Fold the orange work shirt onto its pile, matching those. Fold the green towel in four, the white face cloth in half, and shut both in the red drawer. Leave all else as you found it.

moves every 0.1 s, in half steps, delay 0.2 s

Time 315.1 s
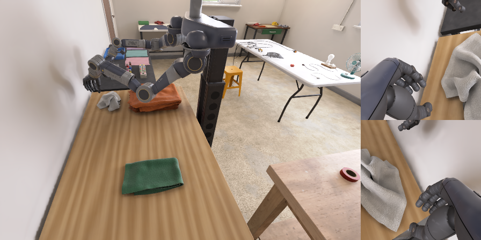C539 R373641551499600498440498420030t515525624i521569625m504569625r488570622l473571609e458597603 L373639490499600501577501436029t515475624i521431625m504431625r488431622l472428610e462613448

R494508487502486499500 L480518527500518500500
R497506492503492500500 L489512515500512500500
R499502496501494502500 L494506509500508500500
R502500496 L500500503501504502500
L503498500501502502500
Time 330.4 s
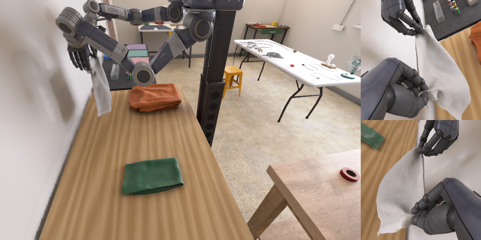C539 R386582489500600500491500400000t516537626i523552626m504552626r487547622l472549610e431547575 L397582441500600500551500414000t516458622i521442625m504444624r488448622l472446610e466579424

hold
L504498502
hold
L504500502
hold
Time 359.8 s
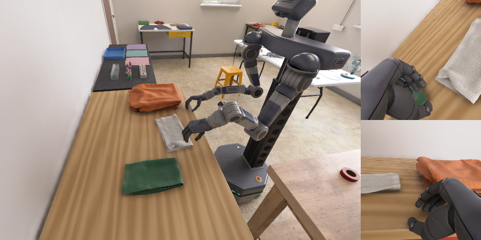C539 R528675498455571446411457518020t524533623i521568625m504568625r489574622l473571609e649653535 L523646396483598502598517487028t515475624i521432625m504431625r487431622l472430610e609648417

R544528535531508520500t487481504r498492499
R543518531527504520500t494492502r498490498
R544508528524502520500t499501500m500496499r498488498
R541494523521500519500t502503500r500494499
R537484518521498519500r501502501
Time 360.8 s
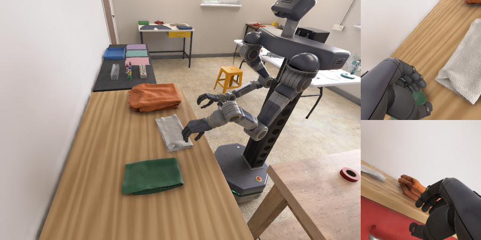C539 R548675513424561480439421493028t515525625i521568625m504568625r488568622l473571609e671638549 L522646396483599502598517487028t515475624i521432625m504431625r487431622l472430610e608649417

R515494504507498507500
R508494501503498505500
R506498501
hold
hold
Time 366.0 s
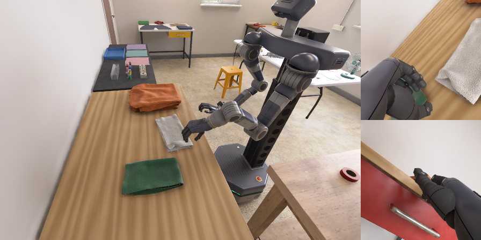C539 R549696509414548481453412490000t564596580i523580605m505584611r487579606l469579602e660647548 L522646396483599502598517487028t515475624i521432625m504431625r487431622l472430610e608649417

R463524489l500502501
R460514489500500500500l500503501
R467508491
R477504494l500503500
R483500497l500503500
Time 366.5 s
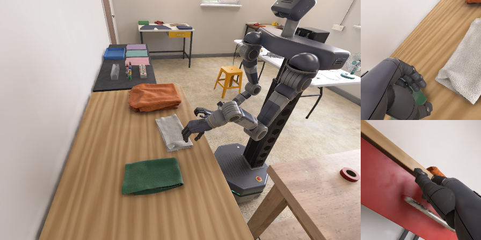C539 R539704506413546481455411490000t564596580i523580605m505584611r487579606l469584603e647654544 L522647396483599502598517487028t515475624i521432625m504431625r487431622l472430610e608649417

R492498499
R497498500
Rl499502501
hold
Rl499502500
R498500501l500503500
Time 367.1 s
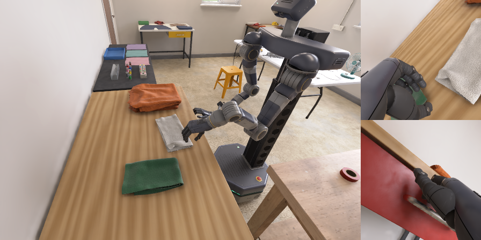C539 R536704505414547481454412490000t564596580i523580605m505584611r487579606l468588604e645655544 L522646396483599502598517487028t515475624i521432625m504431625r487431622l472430610e608649417

R493502500l500503500
R489508498
R492516499l500502500
R497520500l500503500
R500526500
R501526502l499503500
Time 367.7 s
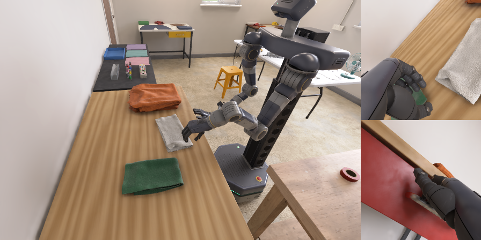C539 R534706505414547481455411490000t564596580i523580605m505584611r487579606l468592604e641656543 L522647396483599502598517487028t515475624i521432625m504431625r487431622l472430610e608649417

R503524500l499503500
R503518500l499503499
R504512502l500503499
Rl500503499
Rl500500501
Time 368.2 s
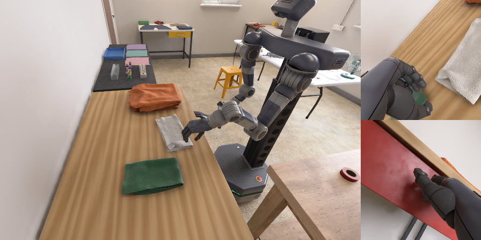C539 R534712505413546481455411490000t564596580i523580605m505584611r487579606l467598603e637658542 L522646396483599502598517487028t515475624i521432625m504431625r487431622l472430610e608649417

hold
R503502500l499497502
hold
R506502501l499497502
R510504503
R515504504l500498501
R519504506l501499501
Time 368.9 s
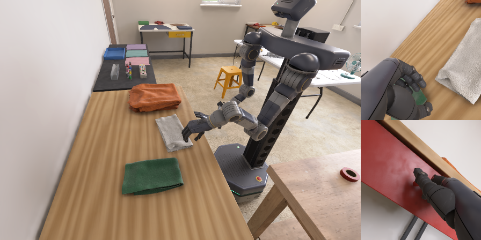C539 R535712505413546481455411489000t564596580i523580605m505584611r487579606l466603602e637658543 L522647396483599502598517487028t515475624i521432625m504431625r487431622l472430610e608649417

R525504507r500499500l501500500
R530504508l502501500
R537504508l501502499
R544504511r500498499l500503499
R550504512l499504497
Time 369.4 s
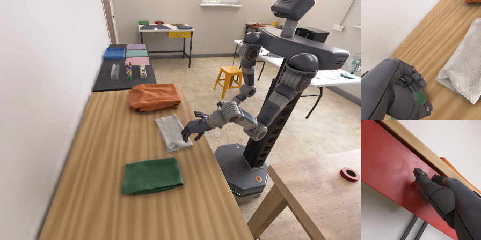C539 R538712506414548481453412489000t564596580i523582606m505584611r487581607l467606601e641657543 L522647396483599502598517487028t515475624i521432625m504431625r487431622l472430610e608649417

R552504512l497505496
R552504512l496505496
R556504514l499500500
R559502515
R562504515
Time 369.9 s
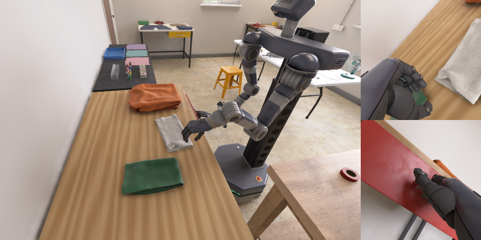C539 R546713507414548481453412489000t564596580i523583606m505584611r487582607l464613596e646655544 L522647396483599502598517487028t515475624i521432625m504431625r487431622l472430610e609649417

R559504515l501499501
R559502515
R561504513
R562504515r500498500l500501500
R562504515
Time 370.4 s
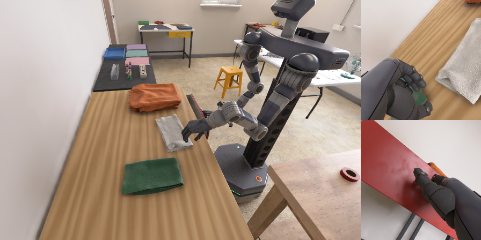C539 R560713510414548481453412489000t564596580i523583606m505584611r487582607l465610598e655651547 L522647396483599502598517487028t515475624i521432625m504431625r487431622l472430610e608649417

R561504513i500498499r500497500
R561504513l500502498
R561504513r500497499
R561504513i500498500l499503498
R558504513
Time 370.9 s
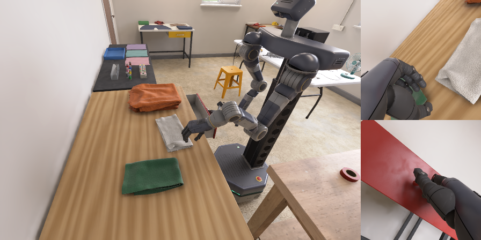C539 R571713513414548481453412489000t564596580i523583605m505584611r487583607l465611598e659648548 L522647396483599502598517487028t515475624i521432625m504431625r487431622l472430610e608649417

R555504512
R550504512
R546504509l500499501
R539502510
R530502508r500497500
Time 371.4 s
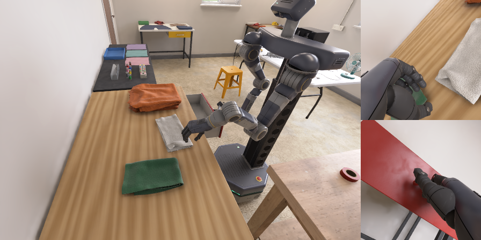C539 R582713515414548481453412490000t564596580i523584606m505584611r487584607l465612597e664644549 L522647396483599502598517487028t515475624i521432625m504431625r487431622l472430610e608649417

Rl501499501
hold
hold
R520504503l500500499
R523504506l499501499
R526504506r500497499l499503498
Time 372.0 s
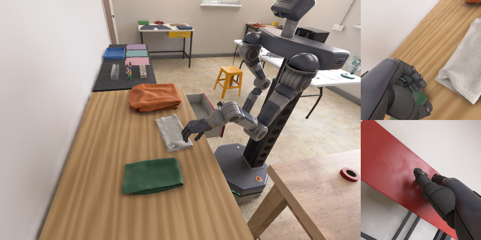C539 R584713516414548481453412490000t564596580i523584606m505584611r487584607l466611598e665644549 L522647396483599502598517487028t515475624i521432625m504431625r487431622l472430610e608649417

R526504506
R523502506
Rl500498501
Rl501497502
hold
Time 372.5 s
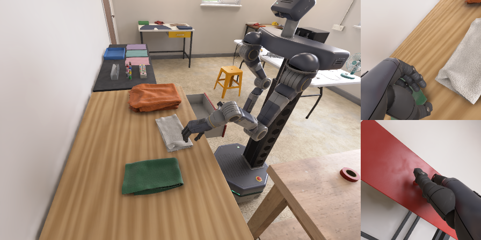C539 R587713517414548481453412490000t564596580i523584606m505584611r487584607l465614595e665643549 L522647396483599502598517487028t515475624i521432625m504431625r487431622l472430610e608649417

R515502504l501498502
R525502507
R536504509l500500501
R543504509i500498500r500498500
R543502509l499502498
R541504510l498502498
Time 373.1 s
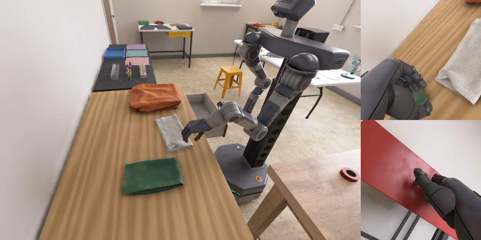C539 R590713517414548481453412489000t564596580i523584606m505584611r487584607l466611598e666642550 L522647396483599502598517487028t515475624i521432625m504431625r487431622l472430610e608649417

R540504508l498502498
R532504507i500497499l499503498
Ri500498499
hold
Rl500501499
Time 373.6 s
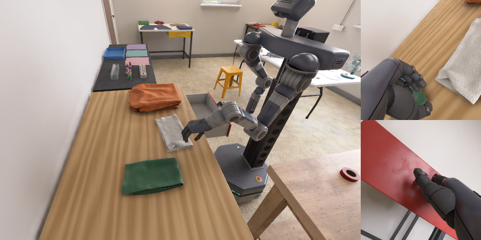C539 R595713518414548481453412489000t564596580i523585606m505584611r487585607l465612597e668641550 L522647396483599502598517487028t515475624i521432625m504431625r487431622l472430610e608649417

R515502504i500497500l501499501
R523502506
R535502507
R543502509
R543502509
R541502510
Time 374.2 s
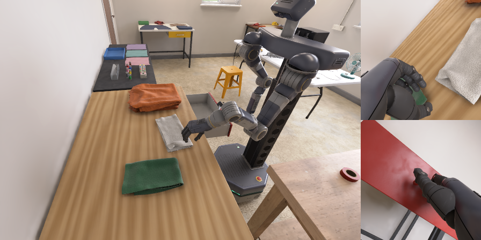C539 R598713519414548481453412489000t564596580i523586606m505584611r487585607l465612597e668641550 L522647396483599502598517487028t515475624i521432625m504431625r487431622l472430610e608649417

R540502508l500501499
R531502505
Ri500498500l499502499
Rl499503498
Rl499502498
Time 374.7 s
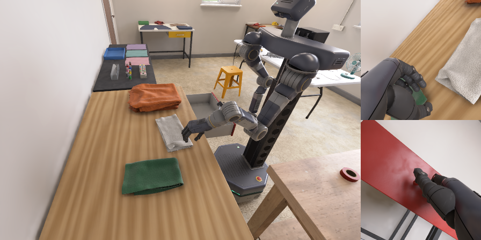C539 R604713520414548481453412490000t564596580i523586606m505584611r487585608l465612597e669640550 L522647396483599502598517487028t515475624i521432625m504431625r487431622l472430610e608649417

R515502504r500498500l500498502
R525502507
R536502509l501499501
R541502510l501499501
R543502509
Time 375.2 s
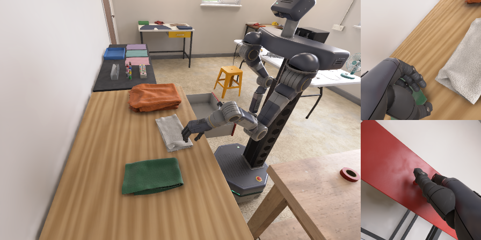C539 R606713521414548481453412489000t564596580i523586607m505584611r486586608l465612597e669640550 L522647396483599502598517487028t515475624i521432625m504431625r487431622l472430610e608649417

R541502510
R540502508l501500500
R529502506l500501499
R520502503i500498500l499501499
Rl499502498
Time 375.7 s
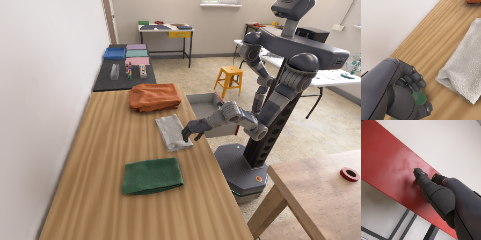C539 R612713522414548481453412489000t564596580i523587607m505584611r486586608l466612597e670639550 L522647396483599502598517487028t515475624i521432625m504431625r487431622l472430610e608649417

Rl498502498
R515502504
R526502506r501497499l499503498
R536502509
R540502508r500497500l500502498
R540502508
R540500508
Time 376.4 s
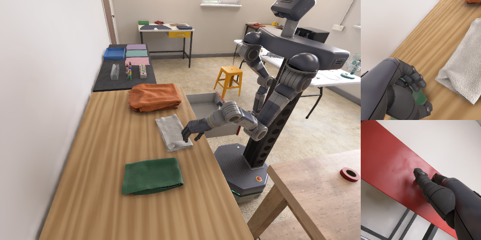C539 R616713523414548481453412489000t564596580i523588607m505584611r487587608l464615594e670639549 L522647396483599502598517487028t515475624i521432625m504431625r487431622l472430610e608649417

R539500510
R529500506r500497500
R520500503i500498500
hold
hold
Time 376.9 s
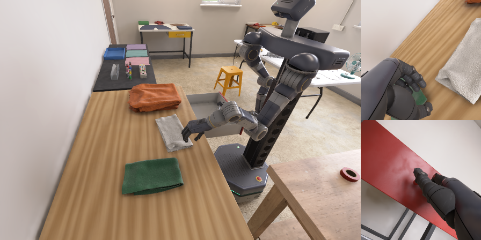C539 R621713524414548481453412490000t564596580i523588607m505584611r486588608l464615594e670639549 L522647396483599502598517487028t515475624i521432625m504431625r487431622l472430610e608649417

R506500501
R497498500
hold
hold
Ri500498500
hold
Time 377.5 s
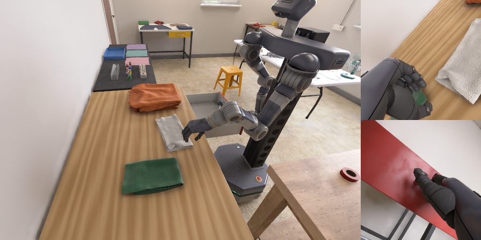C539 R620713524414547481454412490000t564596580i523587607m505584611r486586608l464615594e670639549 L522646396483599502598517487028t515475624i521432625m504431625r487431622l472430610e608649417

hold
R503492500e496494501 L503490500e501490502
R501476502r500498499e496480501 L503474500e501474502
R501460502i500499499e498462501 L501458502e500460500
R500450500e505452504 L501448502e496454498
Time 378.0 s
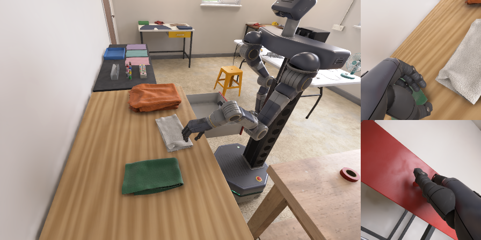C539 R621711524414547481454412490000t564596580i523585607m505584611r486585608l464615594e670637549 L522644396483599502598517487028t515475624i521432625m504431625r487431622l472430610e608646417

R500446500e511448505 L501446502e495454496
R501454502e506454501 L503454500e499458498
R501460502e499460498 L503460500e500460500
R500460500e497462500 L503460500e501460502
R500466500e489468495 L501468502e505462504
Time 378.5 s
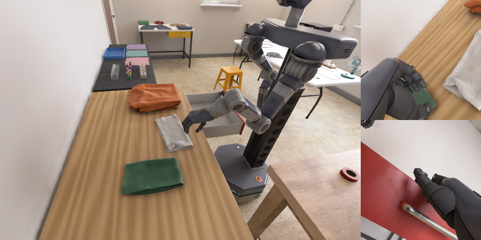C539 R620698524414547481454412490000t564596580i523584606m505584611r486584607l464615594e671624550 L522631396483598502598517487028t515475624i521432625m504431625r487431622l472430610e608634416

R501482502e485484493 L501482502e508474504
hold
hold
R502500499
hold
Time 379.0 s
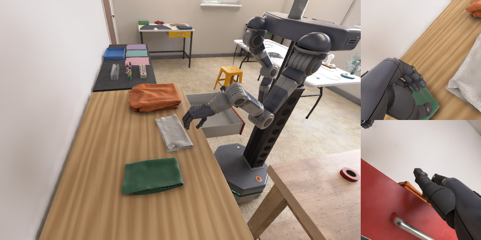C539 R620693524414547481455411490000t564596580i523585606m505584611r486584607l464615594e669620549 L522627396483599502598517487028t515475624i521432625m504431625r487431622l472430610e608629417

Lt500502500i500498500m500498500r500498500l501497500
R501496502 L499502496500498500500t500509500i500490500m500491500r500490500l500490500
R501490504500498503500 L494508485500494500500
R499480506500496503500 L486516470500490500500t500507500
R499474506500496503500 L481524459499486498500
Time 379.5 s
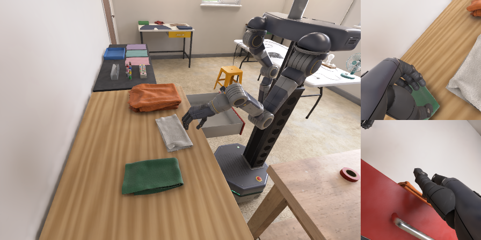C539 R620693524414546481455411490000t564596580i523585606m505584611r486584607l464615594e669620549 L522627395483599502598517488038t515480624i521426625m504426625r487426622l472423610e608629417

R499470508500496503500 L479530456500486497500
R497468510498496504500 L478532455502486499500
R493468507 L478532455500484500500
R486470508500498503500 L477534457499484498500
R479470508 L478536459499486498500
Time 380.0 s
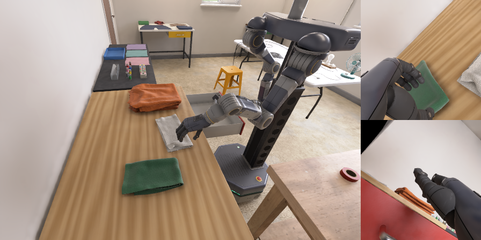C539 R619684526413544477458410489000t564596580i523585606m505584611r486584607l464615594e675613555 L515636382485599500599515502047t515484624i521422625m504423625r487421622l472420610e606627415

R470468506500498500500 L478536459499486498500
R463468506 L478540462500486497500
R457468506 L477544467500486497500
R452470505502498499500 L479544473499488498500
R447472505500498497500 L481544479497490500500
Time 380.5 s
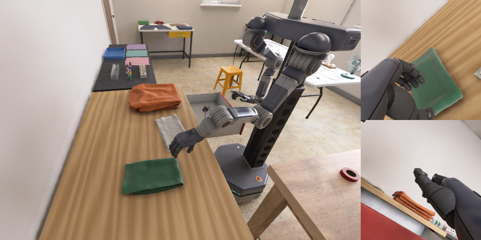C539 R610676527413544476458410488000t564596580i523585606m505584611r486584607l464615594e678606561 L509647371488599499598512516047t515484624i521422625m504423625r487421622l472420610e603624412

R453478506500498497500 L485536486498494501500
R462484505500498497500 L490528492498496501500
R472490502 L495518496500496500500
R481494501 L500510500
R491496501500500500500 L501504502
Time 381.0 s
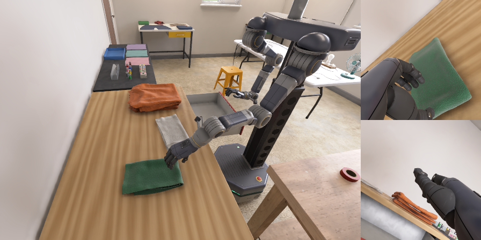C539 R598671528415546474455411487000t564596580i523585606m505584611r486584607l464615594e679603564 L505656367488599497597512521047t515484624i521422625m504423625r487421622l472420610e601622412

R498498501 L501502502
R501500502
hold
hold
L501512502
L501530502
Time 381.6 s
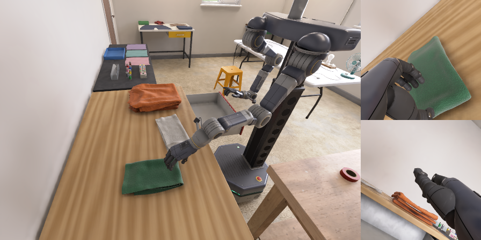C539 R596670528415547474455412486000t564596580i523585606m505584611r486584607l464615594e678603565 L505658367488599498597512522047t515484624i521422625m504423625r487421622l472420610e601622412

L502542503
L502544503
L502538503
L501526502
L501518502
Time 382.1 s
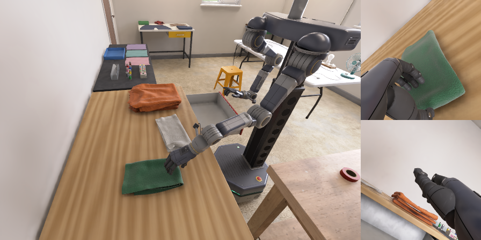C539 R596670528415547474455412486000t564596580i523585606m505584611r486584607l464615594e678603565 L505667368489599498597512522047t515484624i521422625m504423625r487421622l472420610e602623412

L501516502
L501514502
L501510502
L503506500
hold
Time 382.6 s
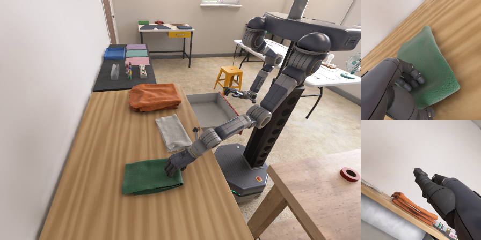C539 R596670528415547474455412487000t564596580i523585606m505584611r486584607l464615594e678603565 L504672368488599497597512522047t515484624i521422625m504423625r487421622l472420610e602623413

Lm500499501
hold
Lt500498500i500501501m500501501r500502500
L501502502500500500500t500495500i500505500m500505500r500505500l501504500
Lt500495500m500505500r500505500
Lt500495500i500506500m500506500r500505500
Lt500496500i500505500m500505500r500505500l500503500
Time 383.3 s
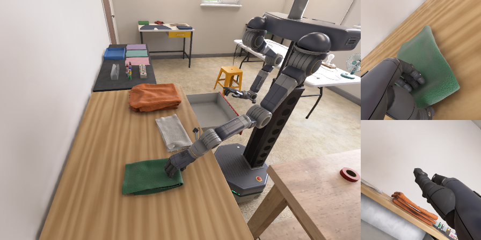C539 R596670528415547474455412487000t564596580i523585606m505584611r486584607l464615594e678603565 L504672368488599497597513522042t515481624i521424625m504425626r487424622l472422610e602623413

Lt500496500i500505500m500506500r500505500l500503500
Lt500496500i500506500m500506500r500506500l500503500
Lt500496500i500506500m500506500r500506500l500504500
Lt500496500i500506500m500506500r500506500
Lt500495500i500507499m500507499r500506500l500504500
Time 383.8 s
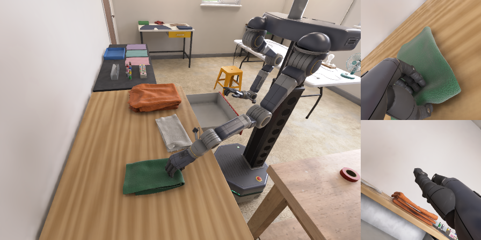C539 R596670528415547474455412487000t564596580i523585606m505584611r486584607l464615594e678603565 L504672368487599497597513522029t515475625i521431626m504432626r487433622l473427610e602623413

Lt499495500i500507499m500507499r500506500l500505500
Lt499495500i500507500m500507499r500506500l500505500
Lt500494500m500506500r500506499l500506500
Lt500493499i500506499m500506499r500507499l500506500
Lt500491499i500508499m500507499r500506499l500506500
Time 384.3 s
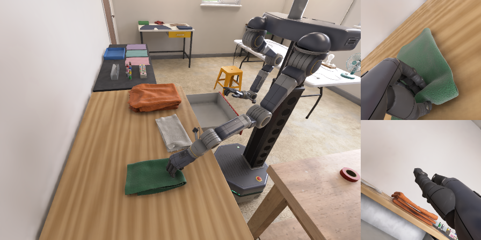C539 R596670528415547474455412487000t564596580i523585606m505584611r486584607l464615594e678603565 L504672368487599497597513522020t515472625i521437626m504438626r487440622l473434610e602623413

Lt500496499i500506499m500502499r500505500l500506500
Lt501487497i500507498m500504498l500507500
Lt502475492i499512496m501508497l500506499
Lt504466487i499517493m501511496
Lt504469487
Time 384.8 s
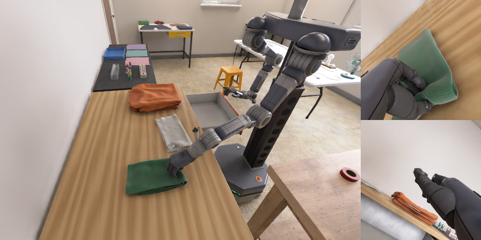C539 R596670528415547474455412487000t564596580i523585606m505584611r486584607l464615594e678603565 L504672368487599497597513522011t515468625i521442626m504441625r487447622l472445610e602623413

Lr500502500
Ll500501500
Li499516493
Lt504471487m500510496
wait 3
Lt503470487i498517494r501502499
hold
hold
Li498517493m501510496l500501500
Lr500503500
hold
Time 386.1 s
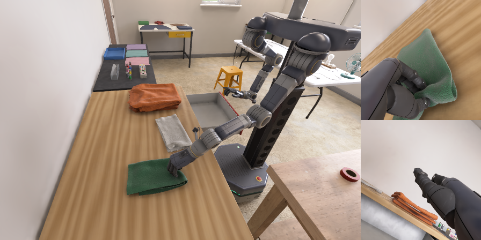C539 R596670528415547474455412487000t564596580i523585606m505584611r486584607l464615594e678603565 L504672368487599497597513522007t515466625i522443626m504443626r487449623l472448609e602623413

hold
Lr500502499
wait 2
L506496501
L506484501
L503468500500500497500
L500454500500500497500
L496444501500500497500
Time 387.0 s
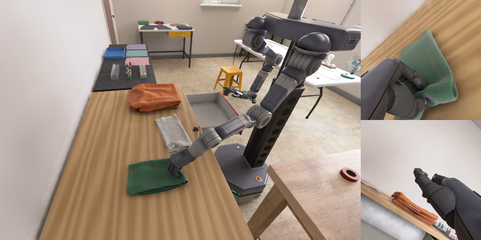C539 R596670528415547474455412486000t564596580i523585606m505584611r486584607l464615594e678603565 L505670368488599497597512522007t515466625i522443626m504444626r487449622l472449609e602623413

L494444499501500494500
L493446500m501510496
L492446499502500496500
L493448500502500496500i498517493
L493446497501500494500t504469487
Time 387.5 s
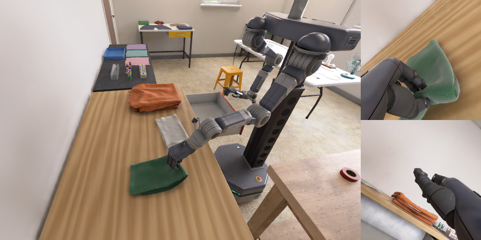C539 R596670528415547474455412487000t564596580i523585606m505584611r486584607l464615594e678603565 L503656368492600498597509522007t515466625i522443626m504444626r487450622l472449609e598619411

L492448499
L490448500501500494500l500501500
L491448501
L490446502502500496500
L492448503502500496500
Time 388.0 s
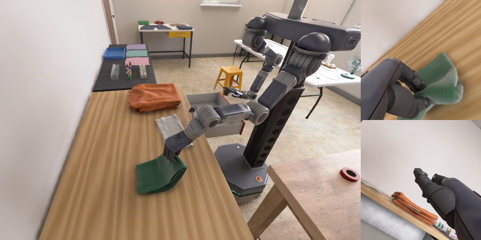C539 R596670528415547474455412486000t564596580i523585606m505584611r486584607l464615594e678603565 L500642367496600499598504522007t515466625i520443626m504444626r487450622l472449609e592612408

L492446503499500496500
L495446503499500496500
L499446506500502497500
L505448507
L506448508500504500500
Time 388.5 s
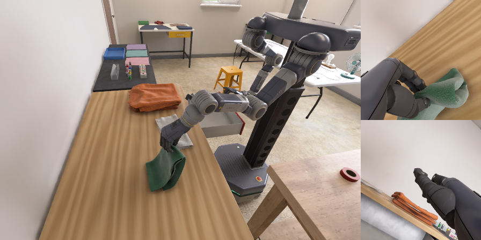C539 R596670528415547474455412486000t564596580i523585606m505584611r486584607l464615594e678603565 L498629368500600500598501522007t515466625i520443626m504444626r487450622l472450609e588606406

L509446509500506500500
L512448511500506500500
L514448512500506500500
L514450512502506499500i499518493
L514458512502504499500
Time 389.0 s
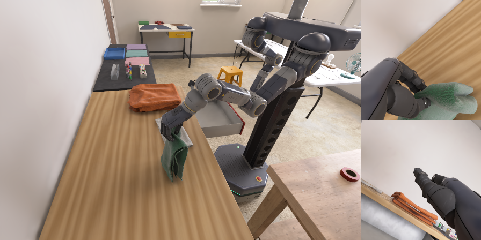C539 R596670528415547474455412486000t564596580i523585606m505584611r486584607l464615594e678603565 L500614370500600500599500517007t515466625i520443626m504444626r487450622l472450609e585600404

L514468510500502500500
L510478508500502500500r500502500
L506484505
hold
hold
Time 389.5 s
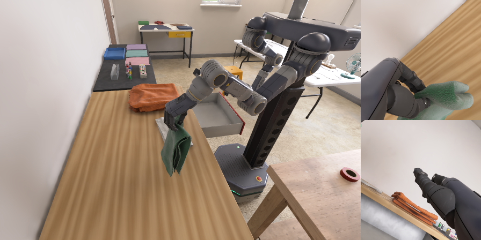C539 R596670528415547474455412486000t564596580i523585606m505584611r486584607l464615594e678603565 L503605373500600500599500514007t515466625i518444626m504445626r487451622l472450609e584598404

hold
hold
hold
hold
hold
